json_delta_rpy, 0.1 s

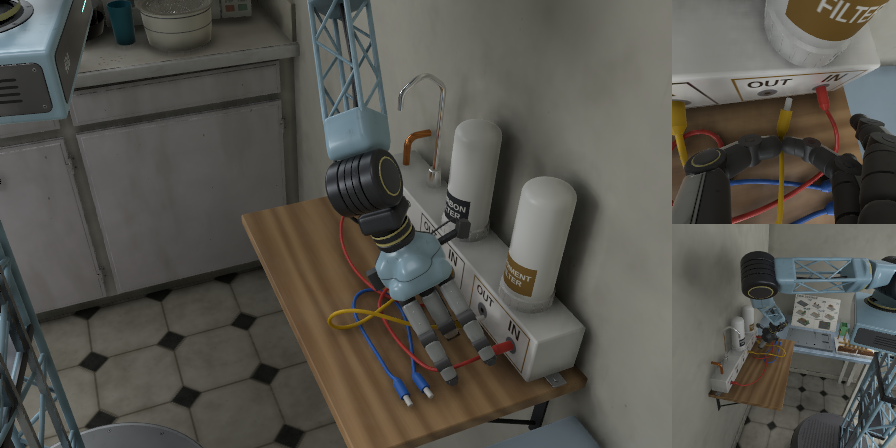R 648 -146 911, 45 -22 -87, -7 -97 21, 0, tips 0 -15 158, 30 94 176, 0 6 163, -30 95 176. Camera 329 -821 1649, 16 78 -60, 98 -20 0

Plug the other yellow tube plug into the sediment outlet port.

{"arm": {"position": {"x": -0.4, "y": 2.7, "z": -1.5}, "rotation": {"roll": -0.3, "pitch": 1.5, "yaw": 2.0}}}
